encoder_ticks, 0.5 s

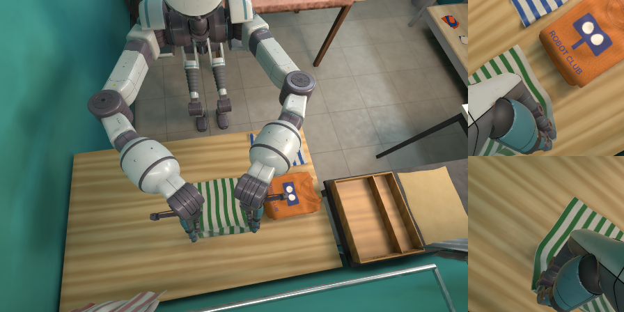R joints 135 21 -91 59 88 -86 -142, 1016 -123 959, 76 0 -65, -65 -1 -76, 0, tips 21 48 154, 31 63 155, 6 61 155. L joints 135 20 -89 58 86 -88 -141, 1016 113 971, 76 1 -64, 64 0 76, 0, tips 15 -48 155, 30 -56 152, 6 -64 154. Torso joints 266. Base. Camera 1019 5 1814, -33 8 -94, 15 99 3
3588,2285,1016,2723,3045,1068,434,0,21,48,154,31,63,155,6,61,155,3586,2270,1039,2710,3028,1049,446,0,15,-48,155,30,-56,152,6,-64,154,266,0,0,2048

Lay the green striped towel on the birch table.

3596,2330,1001,2819,3054,1073,486,0,23,68,146,29,50,149,7,54,151,3591,2318,1027,2812,3037,1050,500,0,24,-71,147,29,-49,149,7,-59,152,269,0,0,2048
